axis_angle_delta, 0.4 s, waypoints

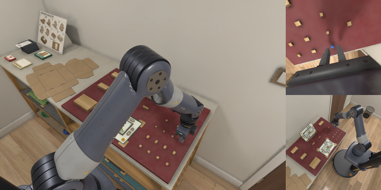R 526 -179 57, 1 0 -100, 100 -1 1, 25. Base. Camera 61 -285 764, 58 43 -69, 59 -81 -1

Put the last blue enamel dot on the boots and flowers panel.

position: -0.2 0.0 -1.8; rotation: 0.55 0.83 -0.07 0.1
base: 0.0 0.0 0.0
